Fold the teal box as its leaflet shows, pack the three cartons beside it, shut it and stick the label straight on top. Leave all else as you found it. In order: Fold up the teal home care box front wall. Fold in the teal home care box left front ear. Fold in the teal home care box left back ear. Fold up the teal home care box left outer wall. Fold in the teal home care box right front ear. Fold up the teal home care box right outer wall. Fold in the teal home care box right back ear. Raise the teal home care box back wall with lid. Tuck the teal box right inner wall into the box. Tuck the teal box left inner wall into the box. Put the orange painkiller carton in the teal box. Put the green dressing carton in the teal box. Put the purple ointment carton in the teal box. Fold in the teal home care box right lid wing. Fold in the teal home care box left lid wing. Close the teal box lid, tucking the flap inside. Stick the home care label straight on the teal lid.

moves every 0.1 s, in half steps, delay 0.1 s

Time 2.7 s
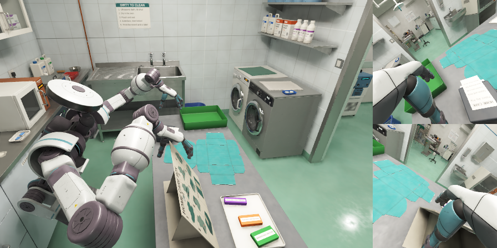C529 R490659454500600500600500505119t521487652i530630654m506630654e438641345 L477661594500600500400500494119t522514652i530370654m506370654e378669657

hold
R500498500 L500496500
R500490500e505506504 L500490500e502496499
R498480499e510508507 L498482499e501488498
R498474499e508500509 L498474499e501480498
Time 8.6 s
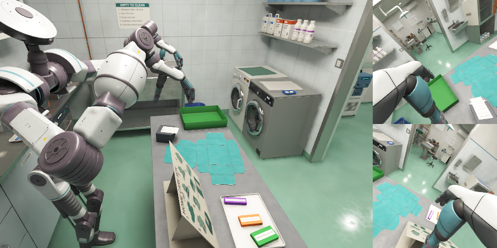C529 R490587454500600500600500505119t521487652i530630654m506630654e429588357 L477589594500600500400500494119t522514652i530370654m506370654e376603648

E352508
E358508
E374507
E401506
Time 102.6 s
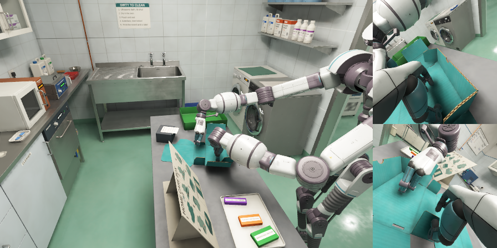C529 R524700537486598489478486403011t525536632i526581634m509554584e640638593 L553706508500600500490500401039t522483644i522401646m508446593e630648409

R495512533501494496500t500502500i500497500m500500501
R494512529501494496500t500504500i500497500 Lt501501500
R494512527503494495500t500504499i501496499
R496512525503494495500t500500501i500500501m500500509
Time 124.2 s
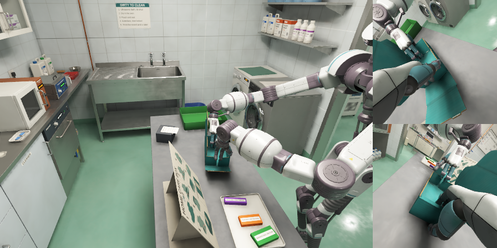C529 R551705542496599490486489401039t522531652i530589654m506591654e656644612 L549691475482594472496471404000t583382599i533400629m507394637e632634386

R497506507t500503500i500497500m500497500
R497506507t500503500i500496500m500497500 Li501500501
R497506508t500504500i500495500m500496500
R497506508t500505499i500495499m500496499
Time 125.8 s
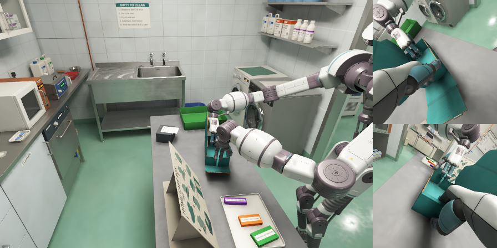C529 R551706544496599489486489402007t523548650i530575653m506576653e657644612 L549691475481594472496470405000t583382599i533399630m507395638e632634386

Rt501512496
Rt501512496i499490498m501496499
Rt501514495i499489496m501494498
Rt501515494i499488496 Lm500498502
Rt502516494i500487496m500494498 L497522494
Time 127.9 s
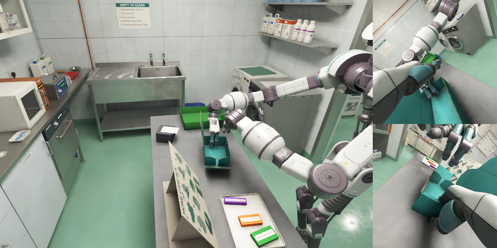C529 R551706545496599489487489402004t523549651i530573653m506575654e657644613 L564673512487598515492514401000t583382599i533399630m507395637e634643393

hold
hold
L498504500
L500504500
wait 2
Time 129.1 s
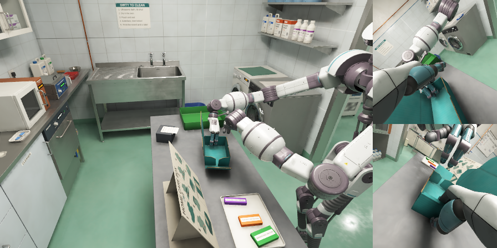C529 R551706545496599489487488402004t523549651i530573653m506575654e657644613 L564673512487598515492514401000t595406615i532391644m507391642e634644393

Lt436572518i499493503m499490506
Lt456535501i500498500m500494502
Lt483515496i500499500m500497501
Lt491507498
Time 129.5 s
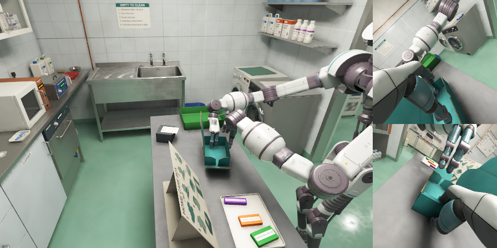C529 R551706545496599489487488402004t523549651i530573653m506575654e657644613 L564673512487598515492514401114t530506654i530372654m506372654e634644393

hold
Lt498502499
hold
L496504503t500498501i500501500
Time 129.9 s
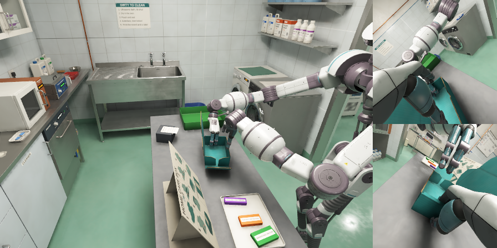C529 R551706545496599489487488402004t523549651i530573653m506575654e657644613 L564673512487598515492514401119t522514652i530371654m506370654e634644393

L497506507t500493502i500504501m500503500
L497508510t500495501i500501500m500502500
L498508512t500497501i500500499m500505500
L496508515502498500500t500496500i500499499m500505500
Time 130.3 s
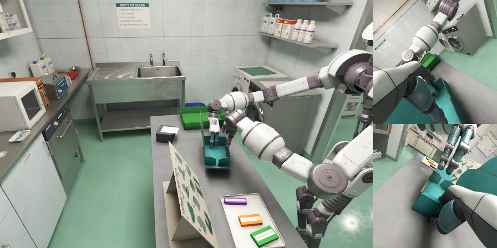C529 R551706545496599489487488402004t523549651i530573653m506575654e657644613 L564674513487598515492514401114t522509653i530378656m506372654e634644394

L496510517i500498499m500505500
L497512519i500497498m500505500
L495512521t500497500i500495498m500505500
L496514525t500495500m500505500
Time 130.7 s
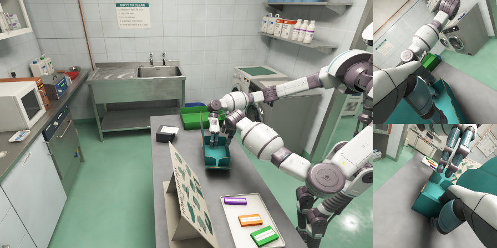C529 R551706545496599489487488402004t523549651i530573653m506575654e657644613 L564676517487598515493515401105t522505653i530382657m506378654e633645397

L496514527500498498500i500490497m500505500
L496516527t500493501i500495499m500502500
L496516527500498500500t499500500i500492498m500501500
L498516527t500497500i500498499m500504500e494502515
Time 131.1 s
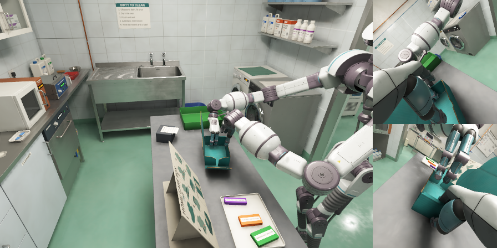C529 R551706545496599489487488402004t523549651i530573653m506575654e657644613 L564678522487598515494514401099t522500653i529378656m506383654e632646401

L497514525i500503499m500505500
L497520521i500509499m500505500
L497528519t500497499i500510499m500505500
L498536514t500497500i500509500m500504500
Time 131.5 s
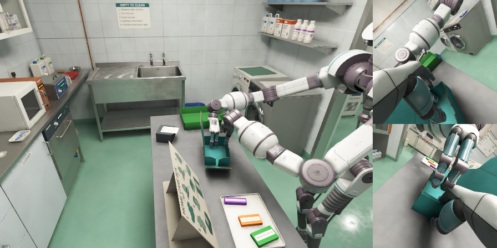C529 R551706545496599489487488402004t523549651i530573653m506575654e657644613 L564681527487598515495514401092t522497654i529381655m506387654e631647404

L497536507t500496500i500504500
L498536498t500499500m499500500
L497532496t500495500i500503500m500501500
L497534494t500491500i500506500m500503500
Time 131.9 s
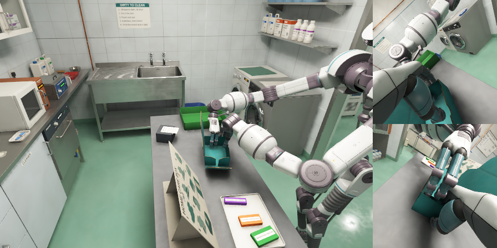C529 R551706545496599489487488402004t523549651i530573653m506575654e657644613 L564688529487598516494515401084t522493653i529388654m506390654e633651406

L497542494498498498500t500490500i500507500m500505500
L497550492t500503500i501503500m500502501
L495556491m500502502
Rt501509497i500493498m500496498 L495556491i501503501m501502503
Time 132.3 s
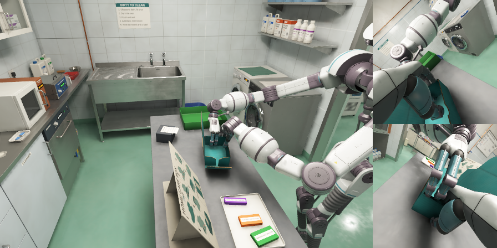C529 R551706545496599489486488402004t522550651i530573653m506575654e657644612 L564689529486597521495520402078t522488653i529388654m505389652e635653405

R498520500502500500500t501500500i501500500m500499500 L495554493i501505501m501504504
Rt500501500i500499500 Li501507502
Rt500501500 Li502509502m501507505
Ri500499500m500499500 Li502510501m501508505
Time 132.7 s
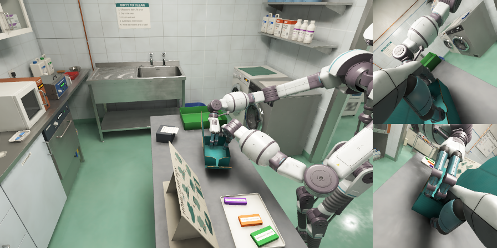C529 R552706544495599489486488402006t522548651i530573653m506575654e657644612 L564690528486596524495523403086t522493653i529386654m505387652e637654404

Li502511501m501509505
Li501511501m501509504
Rt501503499 Li501512501m501509504
Li501512500m501509504
Rt501502500m500497499 L496544499t500497500i500505500m500505501
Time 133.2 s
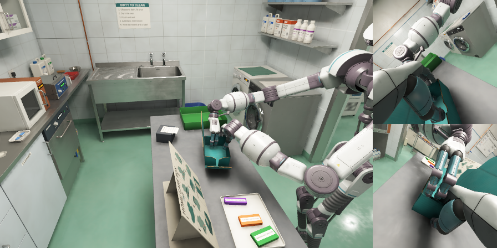C529 R552706544495599489486488402006t522548651i529573653m506576654e657644613 L564689528485596525495524403083t522493653i530389655m506389654e637654404

Rt502511497i500492498m500494498 L496528503
Rt503520492i500487495m501491496 L496508503t500495500i500499500m500505500
L495486505
Ri500487495 L494466503t499496500
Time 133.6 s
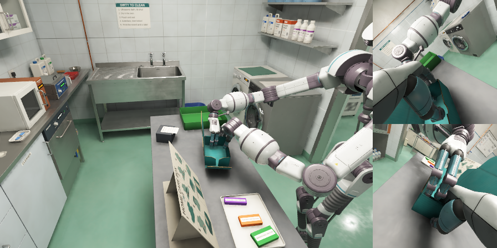C529 R551706544496599489486488402004t522549651i530573653m506575654e657645613 L564688529487597519495518402078t522489653i530389655m505392655e634652405

Rt502519493 L496450503t499497500m500505500
L491452483496498499500t500496500m500505500
L485468454499494496500m500505500e499474466
L475476423501490494500t500497500m500505500
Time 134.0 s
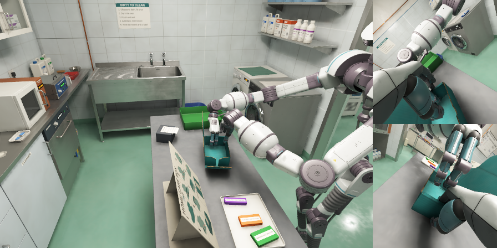C529 R551706545495599489486488402004t523549651i530573653m506575654e657644613 L563677524487598516497516401071t521485653i530389655m506398655e631646401

L468482402503488493500t500497500m500505500
R500520500 L467486394505486493500t500497500m500505500
L466486392505486493500t500497500m500505500
L464484392503486493500t500497500m500505500
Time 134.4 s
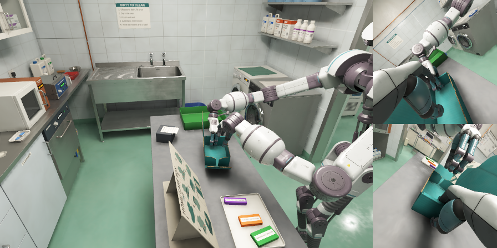C529 R551706545495599489486489402004t522549651i530573653m506575654e657644613 L556671502489598518508519402065t522482653i530389655m506404655e637643387

L464484392503486493500t500497500m500505500
L466486394503486493500t500497500m500505500e524480444
Re498498500 L467488400503486493500t500497500m500504500e521478450
L470490417503488493500t500495500m500505500
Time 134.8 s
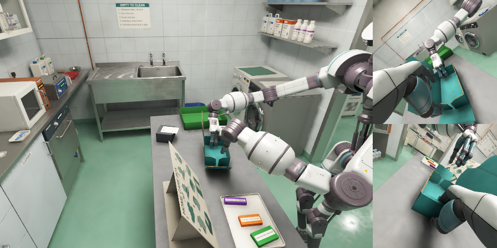C529 R551706545495599489486489402004t522549651i530573653m506575654e657644613 L549666479491598520519521404059t522478653i530389655m506410655e642639375

L477494441501492496500t500497500
L487500466502496498500t500497500
L494504487t500497500
hold
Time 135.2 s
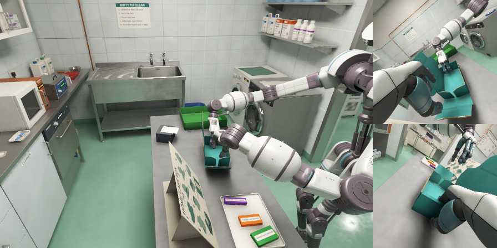C529 R551706545495599489486488402004t522549651i530573653m506575654e657643613 L546664470492597521523523405053t522475653i530389655m506413655e644637371

Lt500497500
Lt500501500
L496504501t500494499i500505500m500502499
Lt499500500i500501500m501500500
L498504500t500498500i500504500m500499500
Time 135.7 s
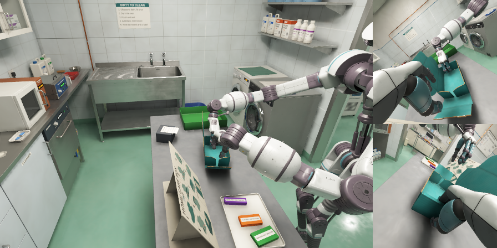C529 R551706545495599489486488402004t522549651i530573653m506575654e657643613 L546664470492597521523523405048t522471653i530391655m506414654e644637371

Li500506500
Li500509500
Li500511500
Li500511500
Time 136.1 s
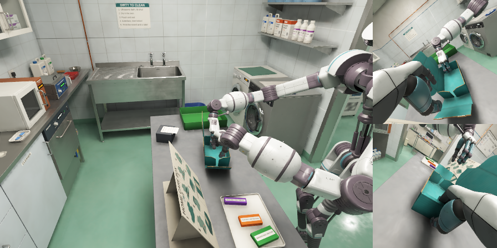C529 R551706545495599489486488402004t522549651i530573653m506575654e657643613 L546664470492597521523523405045t522471653i530398655m506413654e644637371

Li500511500
Lt500499500i500501500m500501500
Lt501489498i500505499m500504499
R500522500 Lt499500500i500503500m500501500
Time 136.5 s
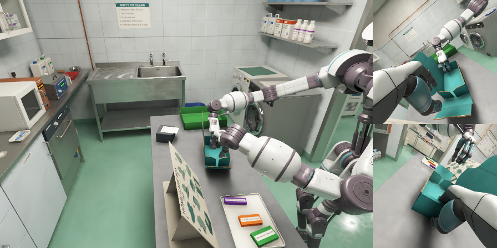C529 R551706545495599489486488402004t522549651i530573653m506575654e657643613 L546664470492597521523523405040t522470653i530407655m506413654e644637371

R500526500 Lt500502500i500505500m500499500
Lt499504500i500499500m500498500
Lt500503500i500502500m500499500
hold
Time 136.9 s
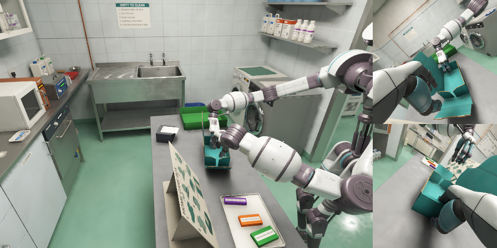C529 R551706545495599489486488402004t522549651i530573653m506575654e657643613 L546665470492597521523523405037t521470653i530411654m506413654e644637371

hold
hold
L493510481t500499500i500502500m500502500
L489520455498498500500t500497500m500501500
